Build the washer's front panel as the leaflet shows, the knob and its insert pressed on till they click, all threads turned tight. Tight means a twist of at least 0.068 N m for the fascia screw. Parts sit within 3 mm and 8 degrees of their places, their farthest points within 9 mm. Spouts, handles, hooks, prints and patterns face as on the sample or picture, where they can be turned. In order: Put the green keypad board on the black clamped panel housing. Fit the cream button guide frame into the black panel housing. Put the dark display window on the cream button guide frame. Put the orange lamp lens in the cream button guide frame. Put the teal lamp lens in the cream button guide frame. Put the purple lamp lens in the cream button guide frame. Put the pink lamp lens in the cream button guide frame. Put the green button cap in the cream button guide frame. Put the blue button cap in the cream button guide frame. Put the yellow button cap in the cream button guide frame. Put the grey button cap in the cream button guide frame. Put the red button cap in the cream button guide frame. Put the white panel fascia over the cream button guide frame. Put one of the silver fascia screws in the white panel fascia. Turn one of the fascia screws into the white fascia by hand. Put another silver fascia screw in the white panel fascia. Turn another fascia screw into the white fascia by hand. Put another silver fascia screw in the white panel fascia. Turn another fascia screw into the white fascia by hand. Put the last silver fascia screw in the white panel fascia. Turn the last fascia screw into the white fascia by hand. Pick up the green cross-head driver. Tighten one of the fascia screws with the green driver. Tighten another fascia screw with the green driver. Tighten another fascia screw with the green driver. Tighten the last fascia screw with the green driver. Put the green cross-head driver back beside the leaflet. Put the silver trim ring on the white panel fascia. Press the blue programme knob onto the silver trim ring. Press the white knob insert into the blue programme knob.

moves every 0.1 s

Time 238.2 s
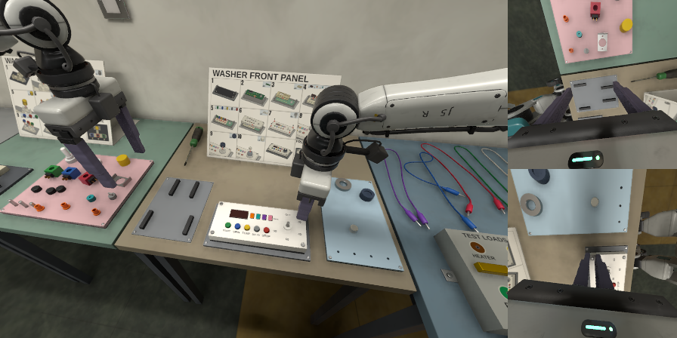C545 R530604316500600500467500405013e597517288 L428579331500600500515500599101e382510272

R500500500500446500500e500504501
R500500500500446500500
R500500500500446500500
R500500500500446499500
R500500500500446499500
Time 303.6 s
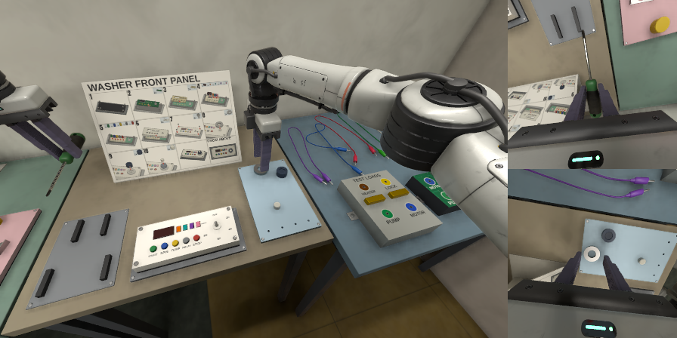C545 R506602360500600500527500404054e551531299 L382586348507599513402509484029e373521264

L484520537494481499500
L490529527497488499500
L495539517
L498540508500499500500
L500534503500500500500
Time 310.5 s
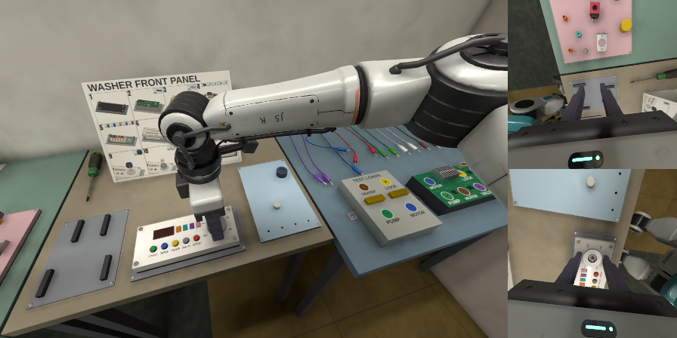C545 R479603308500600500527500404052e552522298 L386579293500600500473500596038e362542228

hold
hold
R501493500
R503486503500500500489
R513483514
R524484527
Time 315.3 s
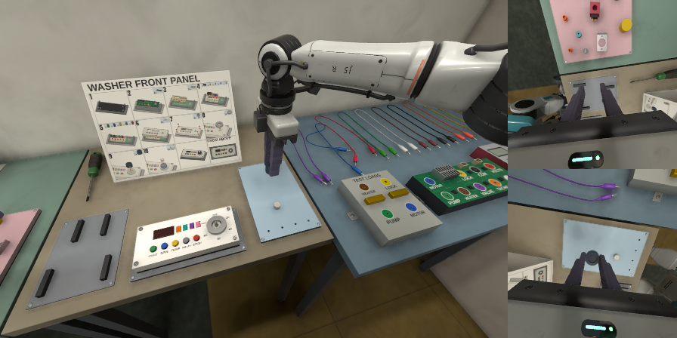C545 R510594343500600501527500404032e570522298 L386579293500600500473500596038e362543229

R465500462
R466501462
R466501462
R466500463
R467499464
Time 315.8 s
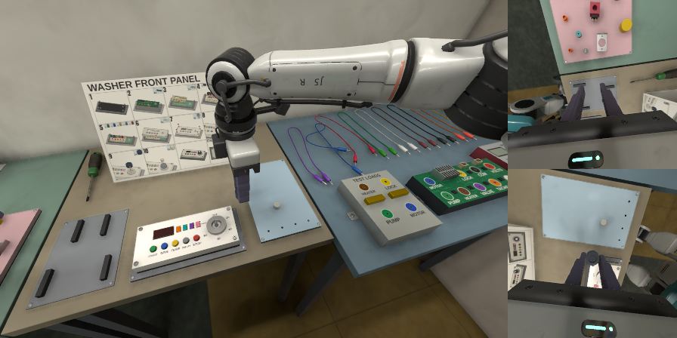C545 R491594322500600500527500404032e562519298 L386579293500600500473500596038e362543229

R469500465
R474501470
R480501478
R489504488e491499499
R496507496e497499499
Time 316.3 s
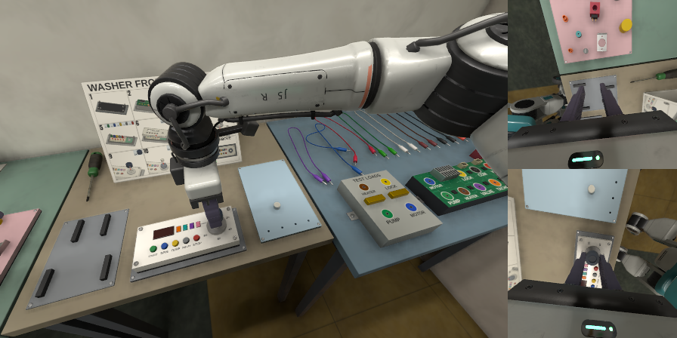C545 R479595308500600500527500404032e553518297 L386579293500600500473500596038e362543229

hold
hold
R501500500
hold
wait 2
R500503501
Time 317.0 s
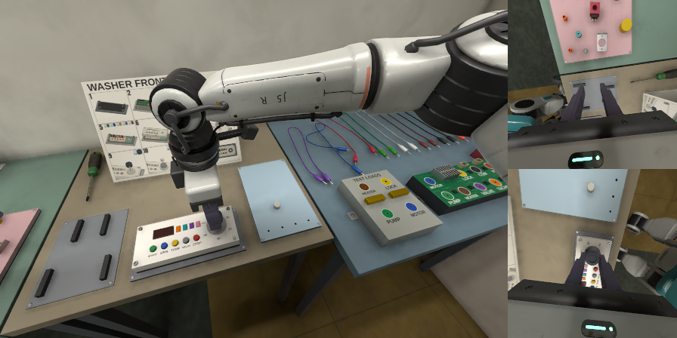C545 R479596308500600500527500404032e553518297 L386579293500600500473500596038e362543229

R500505500
R500506500
R500507500
R500508500
R500510500
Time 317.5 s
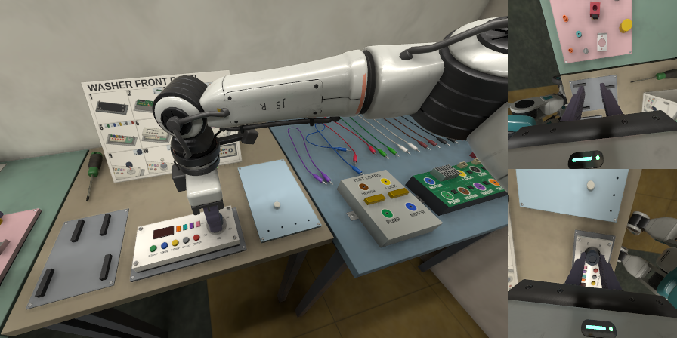C545 R479599308500600500527500404032e552519298 L386579293500600500473500596038e362543229

R500509501
R500509501
R500512501
R500514501
R500515501
R501515501500500500500
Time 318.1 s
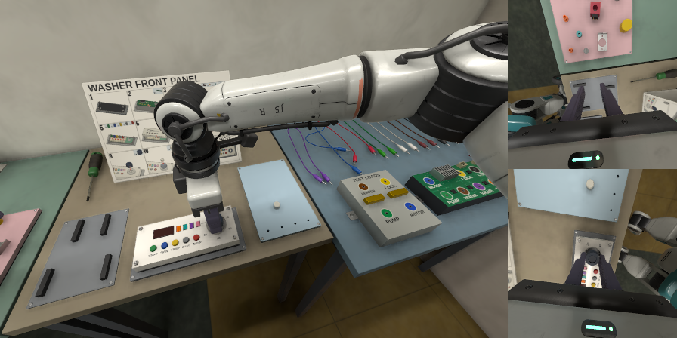C545 R479600309500600500527500404032e552520298 L386579293500600501473499596038e362543229

hold
hold
R501509501
R501505501
R501502501
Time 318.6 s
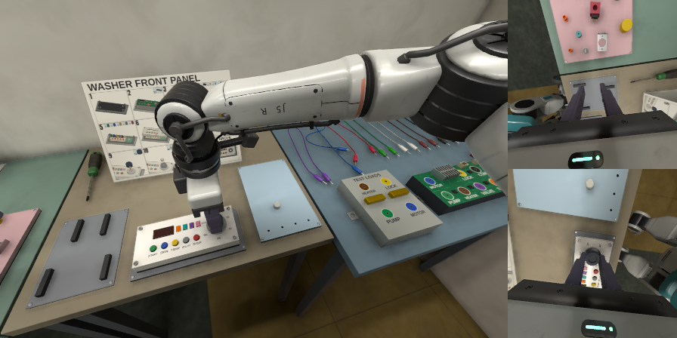C545 R479600308499600500526500403032e553520298 L386579293500600500473500596038e362543229

R500500501500499500510
R500499501
hold
hold
hold
hold
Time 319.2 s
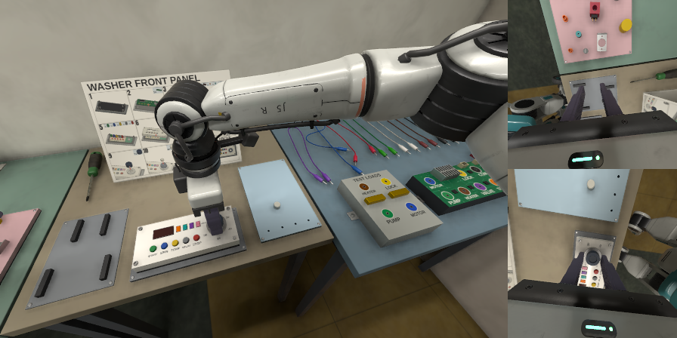C545 R479599308499600500527500404042e553519298 L386579293500600500473500596038e362543229

R501493500
R505486502500500500482
R519485509
R535488517
R546493522
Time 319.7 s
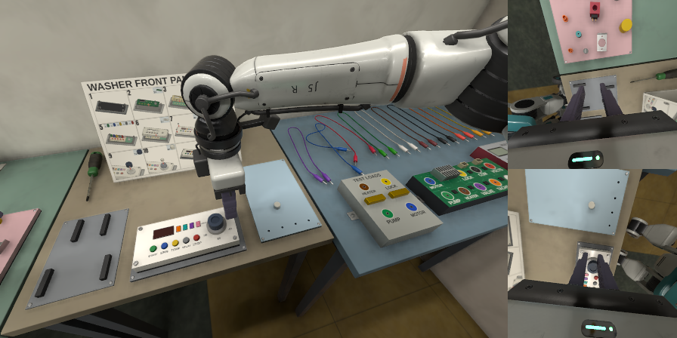C545 R487594312499600501527501404024e561517297 L386579293500600500473500596038e362543229

R549498523
R549502523
R546505522
R537512517
R525518512
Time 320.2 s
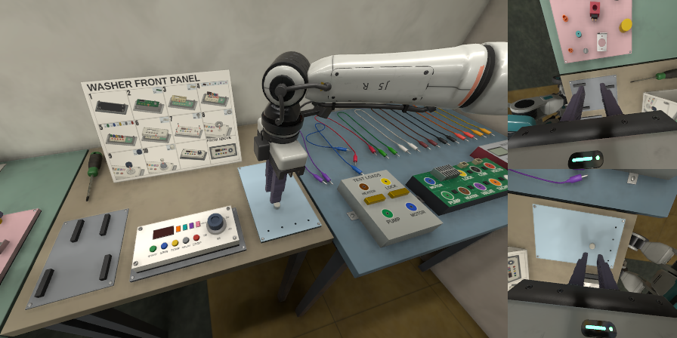C545 R513596324499600500527500404024e581519295 L386579293500600500473500596038e362543229

R513517507
R504512503
R501506500
hold
hold
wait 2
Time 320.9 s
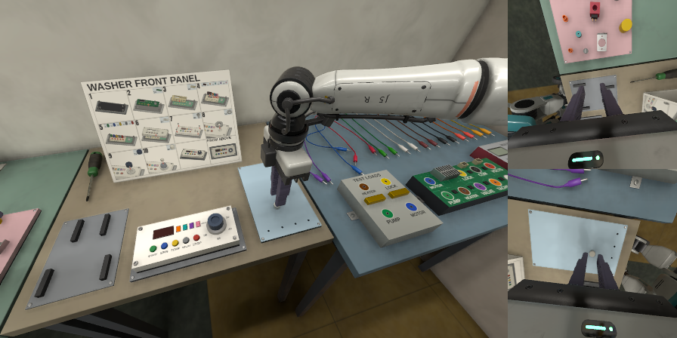C545 R515601325499600500527500404024e584522295 L386579293500600500473500596038e362543229

R500505500
R501510500
R501514500
R501514500e499503501
R500512500
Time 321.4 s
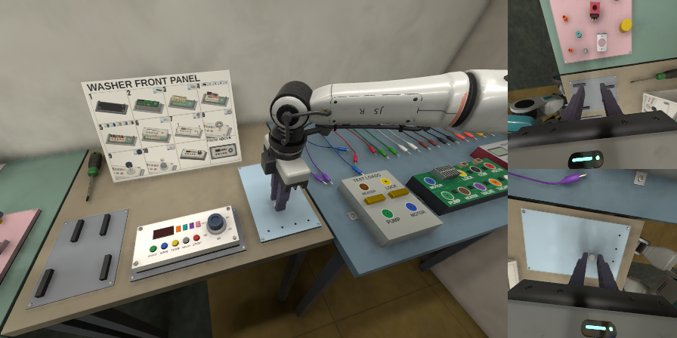C545 R516607325500600500527500404024e583524295 L386579293500600500473500596038e362543229

R500508500
R500505500
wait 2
R500499500500500500477
R500500500
hold
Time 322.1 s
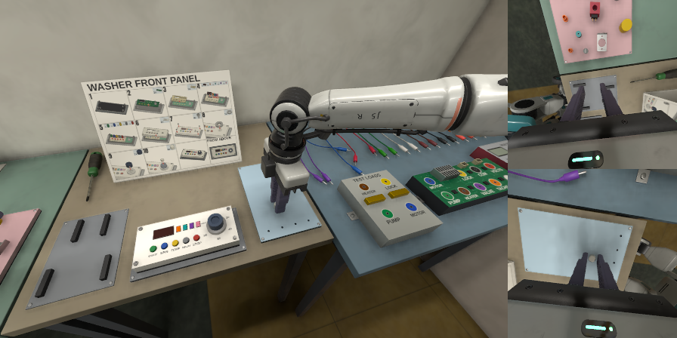C545 R516609325499600500527500404024e583525295 L386579293500600500473500596038e362543229

hold
hold
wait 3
R500494500
R499485500
R496472498
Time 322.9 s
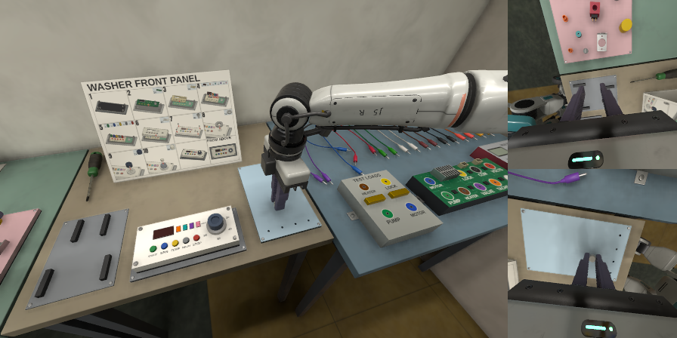C545 R516607325499600500527500404016e583524295 L386579293500600500473500596038e362543229

R491464496
R478467489
R465477483
R457489480
R454496479
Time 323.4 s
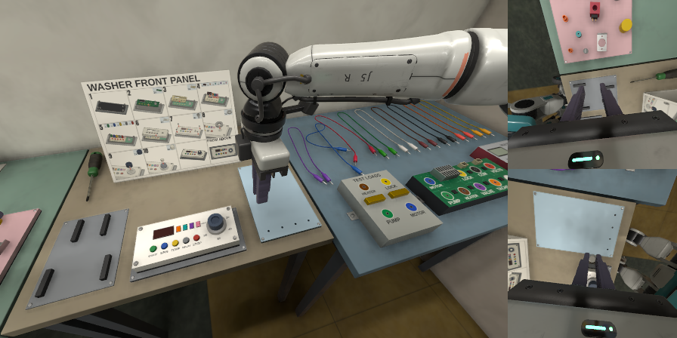C545 R501591319500600500527500404016e573517296 L386579293500600500473500596038e362543229

R455500478
R457501480
R464501483e468496499
R472501487e474497498
R484504493
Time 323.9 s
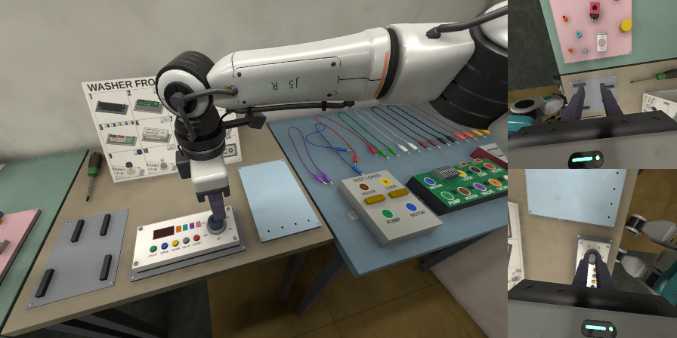C545 R481592309500600500527500404016e554515297 L386579293500600500473500596038e362543229

R494507497
hold
hold
hold
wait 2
R501503500
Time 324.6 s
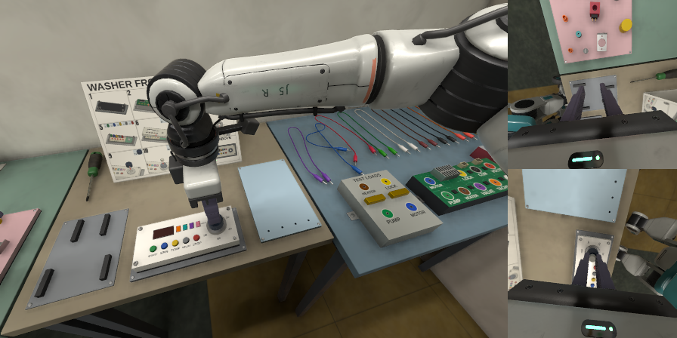C545 R479593308499600500527500404016e553516297 L386579293500600500473500596038e362543229

R501505500
R500506500
R500506500
R500506500
R500507500
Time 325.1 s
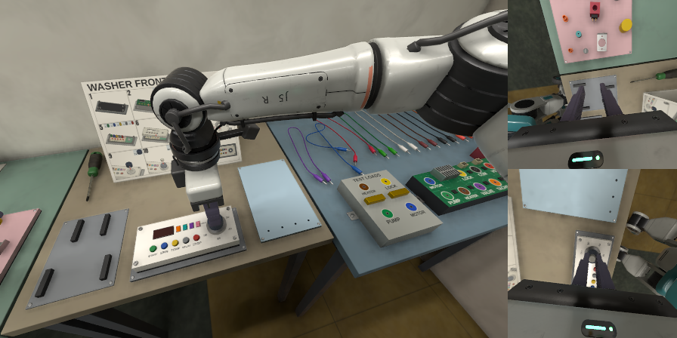C545 R479596308499600500527500404016e553518297 L386579293500600500473500596038e362543229

R500509500
R500510501
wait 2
R500507500
R500504500
R500502500
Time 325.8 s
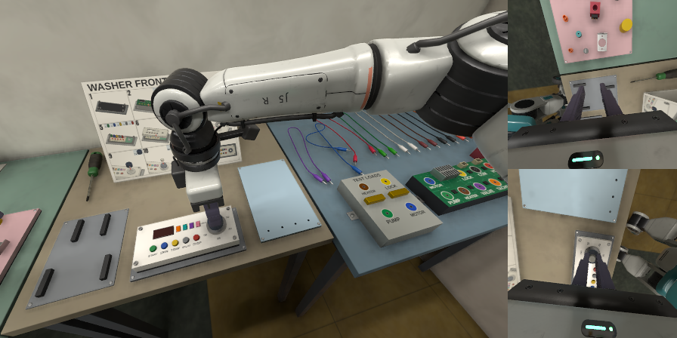C545 R479596308499600500527500404016e553518297 L386579293500600500473500596038e362543229

R500500501500500500510
R500499501
hold
hold
R500500500
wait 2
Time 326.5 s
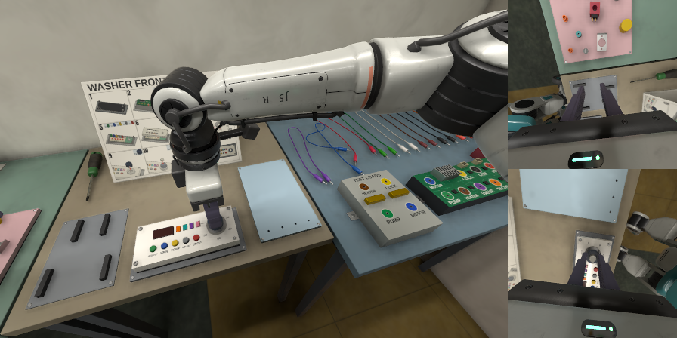C545 R479596308499600500527500404026e553518297 L386579293500600500473500596038e362543229

R500493500
R502486501
R514481506
R528480513
R540483518
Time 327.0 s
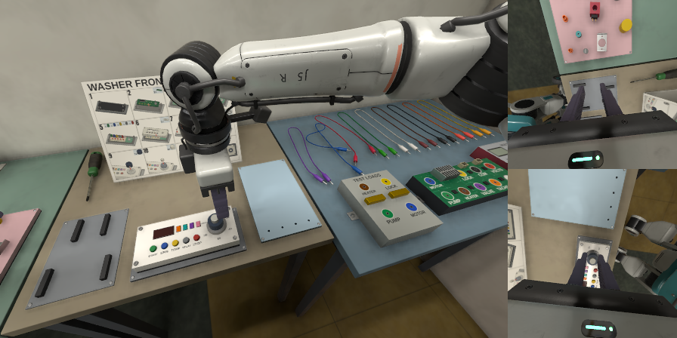C545 R485588311499600501527501404026e559514296 L386579293500600500473500596038e362543229

R545488521
R547492522
R547492522
R547492522
R547492522
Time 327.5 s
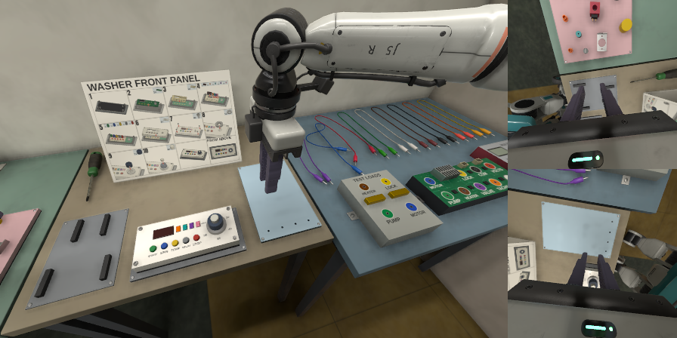C545 R508583322499600500527501404026e581514293 L386579293500600500473500596038e362543229

R545493521e528498490
R543493520
R537494517
R529495514500500499500
R519497510
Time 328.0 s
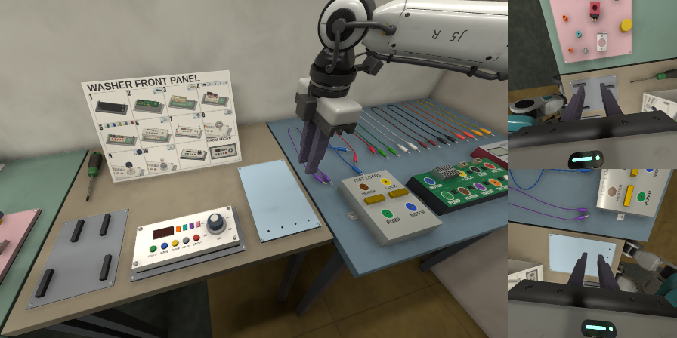C545 R531580332499600500527500404026e593514289 L386579293500600500473500596038e362543229

R511498506
R506499502
hold
R500500500
hold
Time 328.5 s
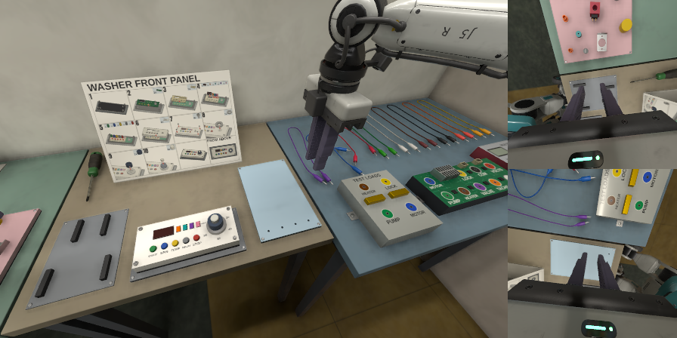C545 R535579334500600500527500404026e595515288 L386579293500600500473500596038e362543229

hold
hold
hold
hold
hold
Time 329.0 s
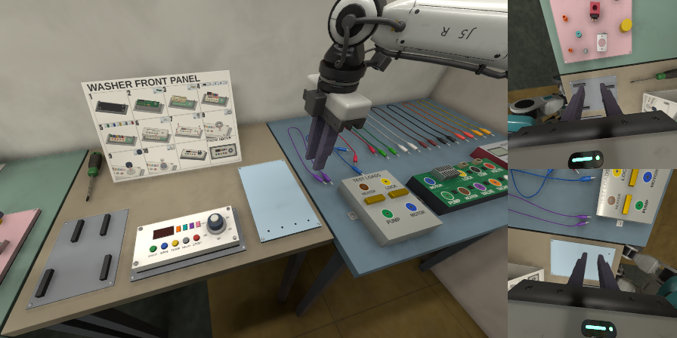C545 R535579334500600500527500404026e595515288 L386579293500600500473500596038e362543229

hold
hold
hold
hold
hold
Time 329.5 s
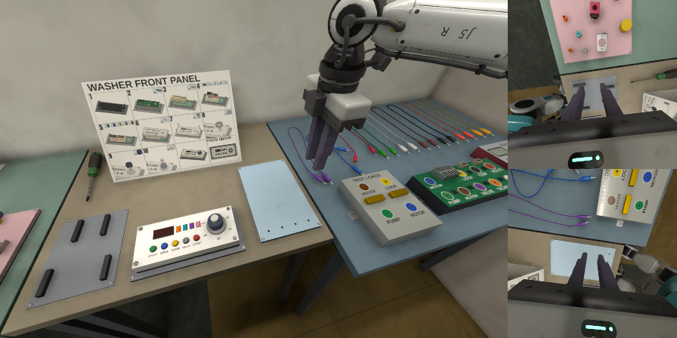C545 R535579334500600500527500404026e595515288 L386579293500600500473500596038e362543229

done
